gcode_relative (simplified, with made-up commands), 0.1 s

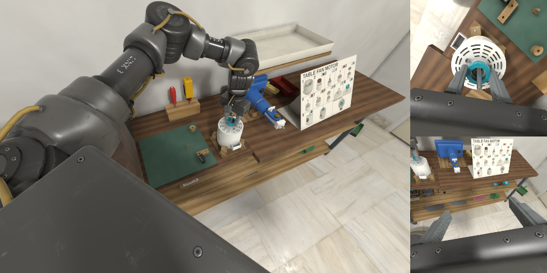R 450 -378 441, 72 42 -56, 66 -66 36, 110. L 606 221 177, -1 1 -100, 14 99 1, 42. Base. Head 33 52. Camera 113 41 712, 52 34 -79, 54 -84 0

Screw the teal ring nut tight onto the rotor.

T2 G91 G1 X0.2 Y0.0 Z-2.7 A0.0 B0.0 C0.0 S31.9
